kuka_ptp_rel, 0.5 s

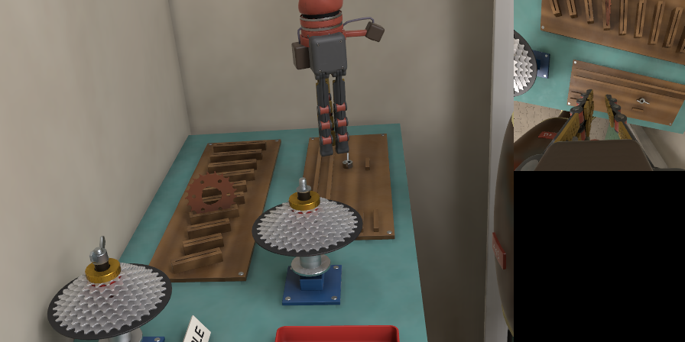R joints 24 -1 44 105 0 32 -34, 424 -175 126, -1 0 -100, 17 -99 0, 24. Torso joints 255. Base. Camera 446 867 577, 9 -90 -43, -99 -4 -12

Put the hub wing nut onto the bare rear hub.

PTP_REL {A1 5.80, A2 2.72, A3 0.62, A4 -2.04, A5 0.43, A6 -1.42, A7 -26.57}
GRIP(23.9)
